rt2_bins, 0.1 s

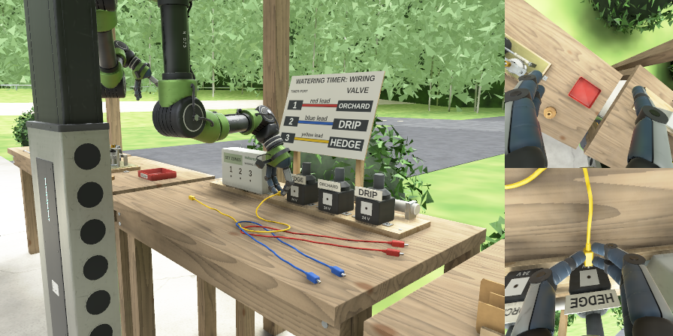R 458 -213 75, 20 9 -98, 2 100 9, 7, tips 0 -13 144, 12 12 147, -12 11 146. L 512 656 386, 46 9 -88, 43 -90 12, 126, tips 0 75 145, 12 -74 147, -12 -74 147. Base. Camera -496 -1077 373, 68 71 -17, 72 -69 -1

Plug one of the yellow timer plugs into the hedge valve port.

0 128 128 128 127 128 128 255 128 126 129 128 130 129 128 130 129 128 128 128 128 128 128 0 128 128 128 128 128 128 128 128 128 128 128 128
